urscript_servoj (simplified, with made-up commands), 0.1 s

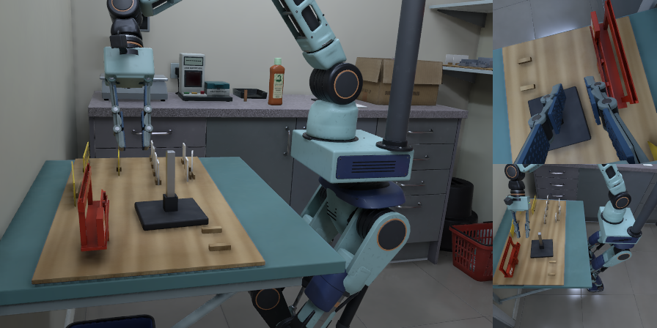R joints -5 32 3 89 33 61 79, 554 211 190, -3 50 -86, 100 4 -1, 32. Torso joints 336. Base. Camera 583 1109 380, -27 -93 -26, -96 27 5
servoj([-0.0911, 0.5520, 0.0564, 1.5500, 0.5722, 1.0705, 1.3861])
rq_move(196)
set_torso([0.336])
set_base([0.000, 0.000, 0.0000])

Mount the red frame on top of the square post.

servoj([-0.3068, 0.6378, -0.0373, 1.3485, 0.3614, 1.1055, 1.6841])
